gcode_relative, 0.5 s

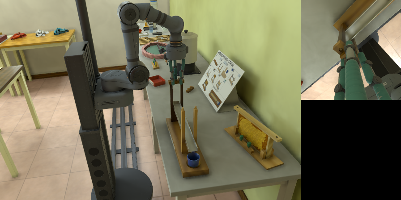R 396 -49 292, 0 1 -100, 0 -100 -1, 33. Base. Camera 169 -1244 865, 6 87 -49, 99 -10 -7

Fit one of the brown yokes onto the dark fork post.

G91 G1 X0.3 Y0.9 Z4.4 A0.3 B-0.3 C0.5 S53.0
